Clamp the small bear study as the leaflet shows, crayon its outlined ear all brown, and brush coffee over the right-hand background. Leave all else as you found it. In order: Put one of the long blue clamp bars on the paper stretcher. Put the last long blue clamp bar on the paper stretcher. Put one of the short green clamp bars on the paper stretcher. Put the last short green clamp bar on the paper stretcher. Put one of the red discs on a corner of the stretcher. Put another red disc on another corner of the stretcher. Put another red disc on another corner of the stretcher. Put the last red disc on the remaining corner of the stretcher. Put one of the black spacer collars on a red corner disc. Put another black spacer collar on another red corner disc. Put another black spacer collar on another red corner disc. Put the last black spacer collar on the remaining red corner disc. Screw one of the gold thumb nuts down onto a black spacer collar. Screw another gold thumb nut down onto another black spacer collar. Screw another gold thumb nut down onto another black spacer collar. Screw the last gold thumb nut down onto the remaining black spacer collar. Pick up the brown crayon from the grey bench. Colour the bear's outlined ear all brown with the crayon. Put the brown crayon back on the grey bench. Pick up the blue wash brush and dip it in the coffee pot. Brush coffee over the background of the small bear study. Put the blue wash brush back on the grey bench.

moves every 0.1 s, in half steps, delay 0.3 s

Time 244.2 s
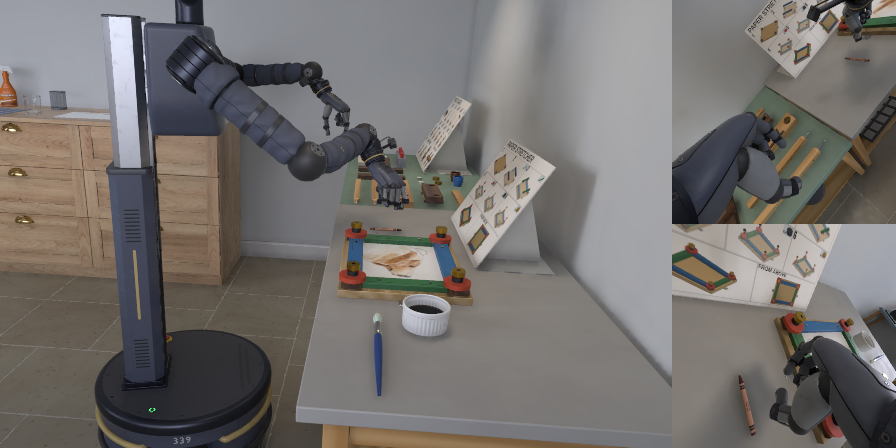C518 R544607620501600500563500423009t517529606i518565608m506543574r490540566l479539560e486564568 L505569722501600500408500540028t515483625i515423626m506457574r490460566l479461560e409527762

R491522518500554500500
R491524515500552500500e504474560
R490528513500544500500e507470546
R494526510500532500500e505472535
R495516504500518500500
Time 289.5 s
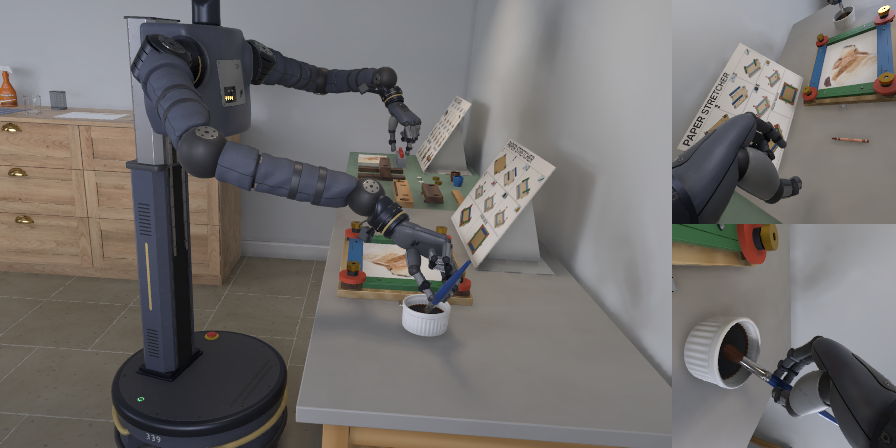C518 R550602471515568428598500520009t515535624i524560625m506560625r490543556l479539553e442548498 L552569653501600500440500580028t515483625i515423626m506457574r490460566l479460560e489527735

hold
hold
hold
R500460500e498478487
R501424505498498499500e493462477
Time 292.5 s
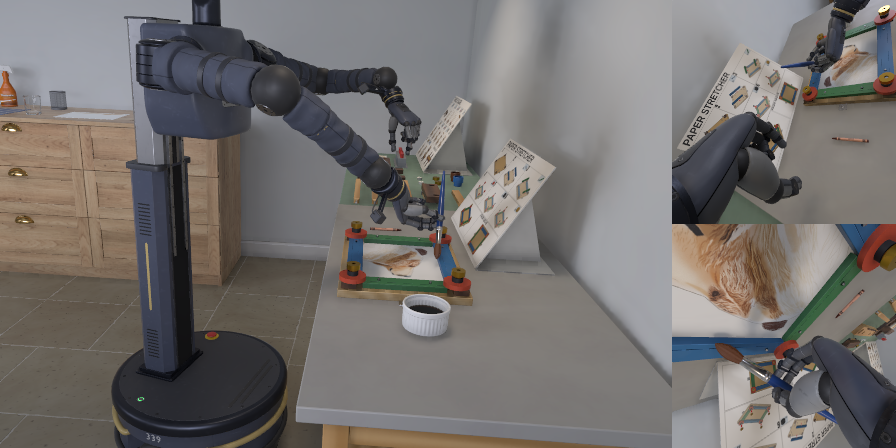C518 R567598569597524504480569570009t515535624i524560625m506560625r490543556l480539554e473520517 L552569653501600500440500580028t515483625i515423626m506457574r490460566l479460560e489527735

R498520499
R498526499503500499500
R499522495
R497514482
R498502468
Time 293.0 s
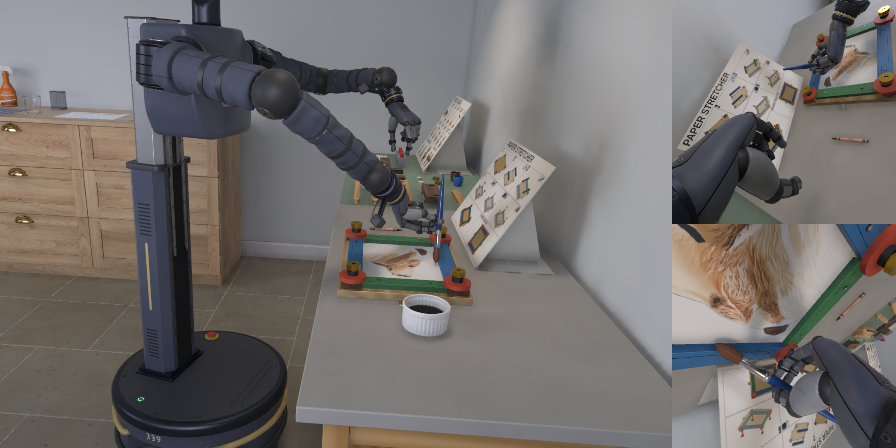C518 R567600569597524505480568570009t515535624i524560625m506560625r490543556l480539554e473522517 L552569653501600500440500580028t515483625i515423626m506457574r490460566l479461560e489527735

R496500460
R497500459
R497500459
R497500461
R497500461
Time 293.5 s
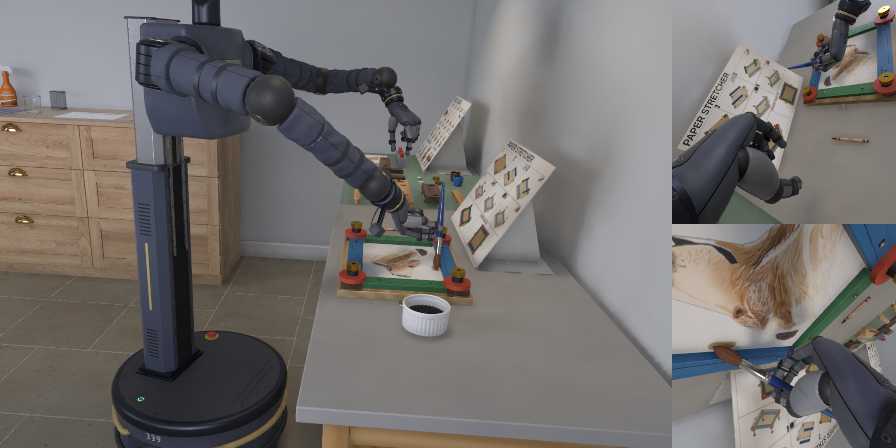C518 R566603563597524505480568571009t514535624i524559625m506560625r490543556l480539554e470524514 L552569653501600500440500580028t515483625i515423626m506457574r490460566l479461560e489527735

R497500461
R496500460
R497500459
R498500457
R497500461
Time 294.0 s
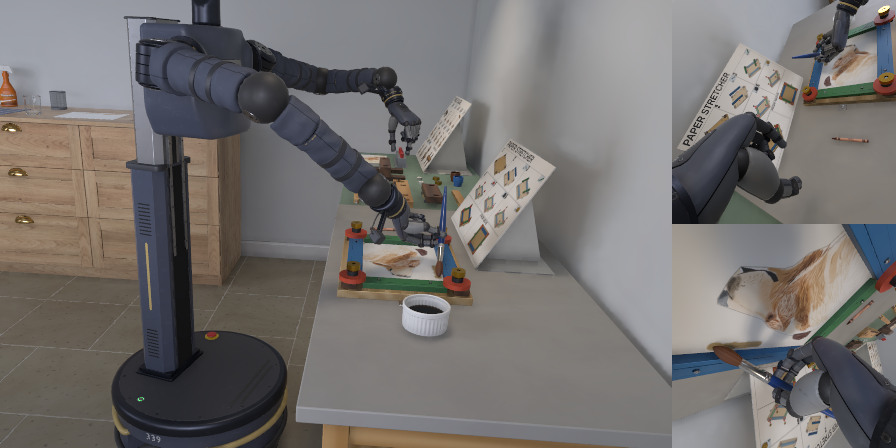C518 R566603552597524505480568571009t514535624i524559625m506560625r490543556l480539554e468523511 L552569653501600500440500580028t515483625i515423626m506457574r490460566l479460560e489527735

R488500474
R478500494
R485500521
R496500537
R506500545
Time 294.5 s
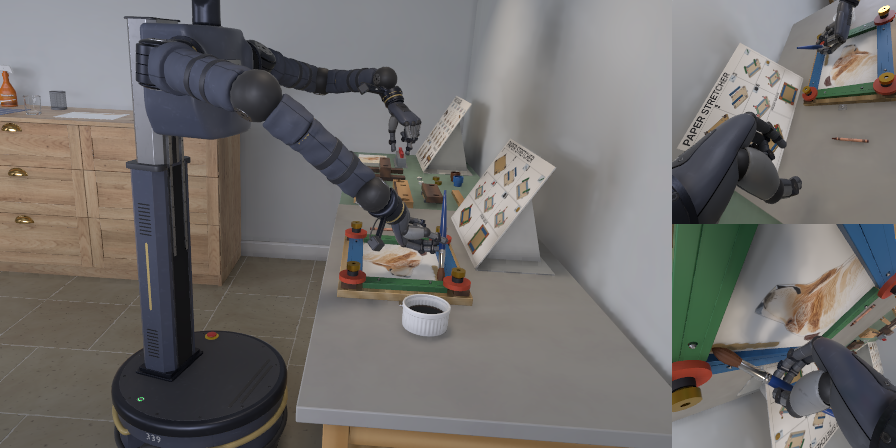C518 R564603543597524505480568571009t514535624i524559625m506560625r490543556l480539554e465522507 L552569653501600500440500580028t515483625i515423626m506457574r490460566l479461560e489527735

R505500543
R503500541
R501500540
R501500540
R503500541
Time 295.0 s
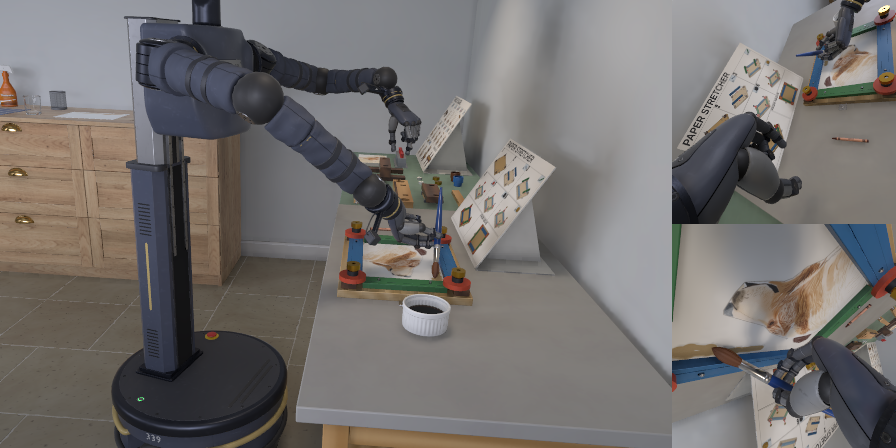C518 R563603552597524504480568571009t514535624i524559625m506560625r490543556l480539554e465523508 L552569653501600500440500580028t515483625i515423626m506457574r490460566l479461560e489527735

R503500541
R503500541
R504500544
R503500541
R491500527
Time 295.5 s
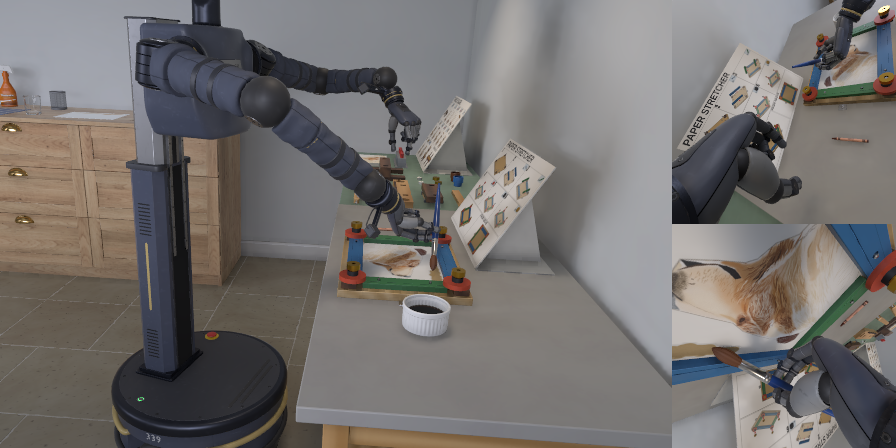C518 R564603563597524504480568571009t514535624i524559625m506560625r490543556l480539554e468525512 L552569653501600500440500580028t515483625i515423626m506457574r490460566l479461560e489527735

R480500507
R482500480
R490500462
R496500456
R497500459
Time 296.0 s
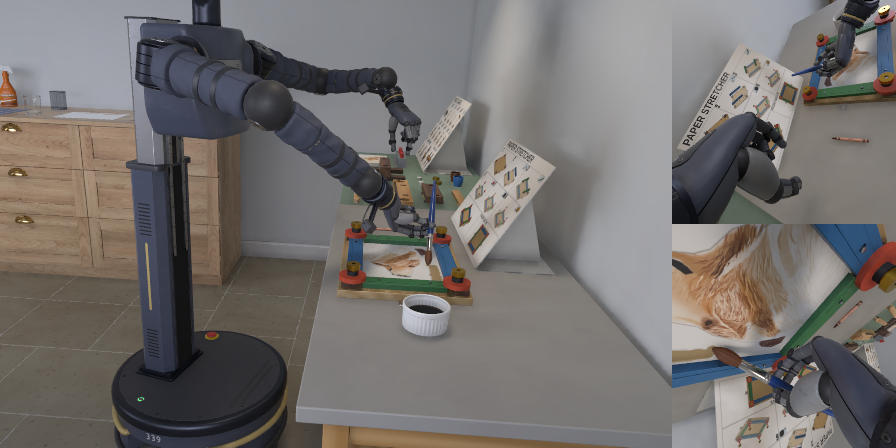C518 R562603570597524504480568571009t514535624i524559625m506560625r490543556l480539554e469527514 L552569653501600500440500580028t515483625i515423626m506457574r490460566l479460560e489527735

R496500460
R494498459
R495498457
R495500457
R496502460
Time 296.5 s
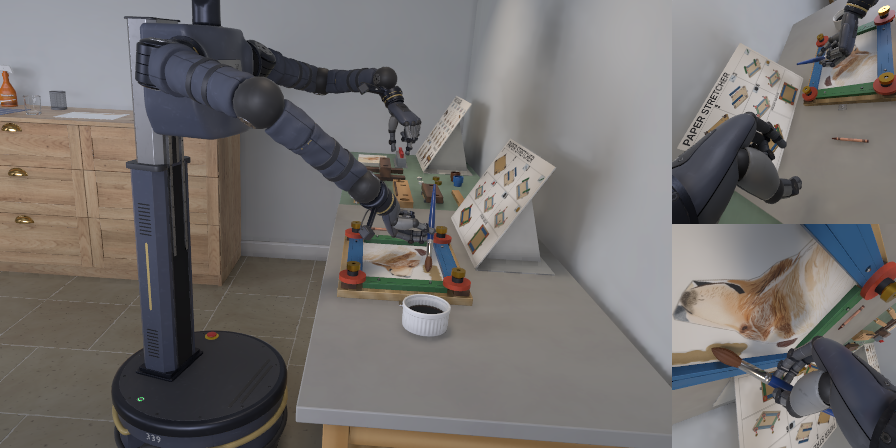C518 R560603559597524505480568571009t514535624i524559625m506561625r490543556l480539554e466525509 L552569653501600500440500580028t515483625i515423626m506457574r490460566l479460560e489527735

R496500460
R497500459
R495500457
R485500475
R476498497
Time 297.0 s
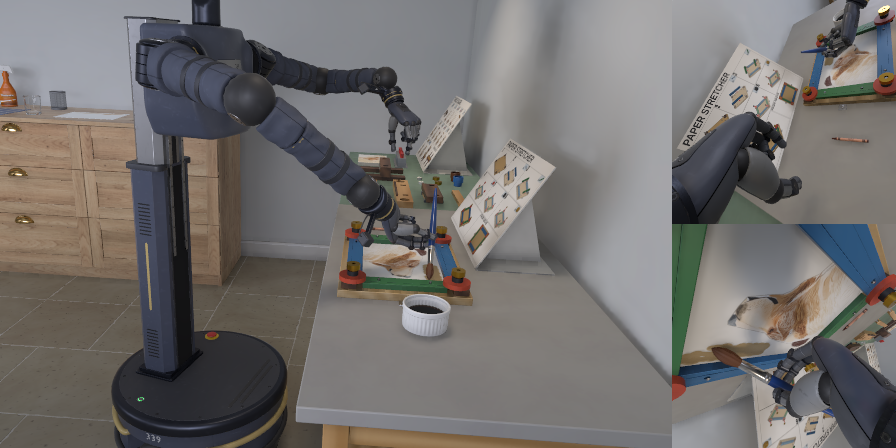C518 R559603548597524505480568571009t514535624i524559625m506561625r490543556l480539554e462524505 L552569653501600500440500580028t515483625i515423626m506457574r490460566l479461560e489527735

R483500520
R495500536
R501500545
R502500543
R503500541
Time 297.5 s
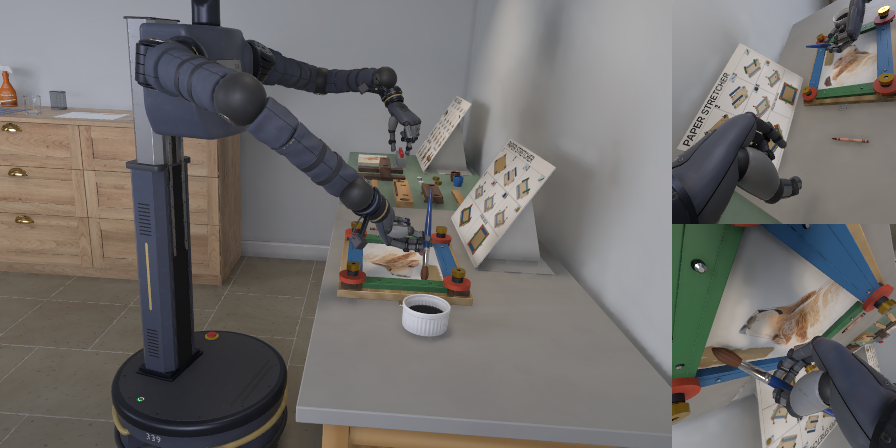C518 R556603546597523505480568571009t514535624i524559625m506561625r490543556l480539554e458523501 L552569653501600500440500580028t515483625i515423626m506457574r490460566l479460560e489527735

R505500538
R508500537
R510500538
R509500540
R510500541
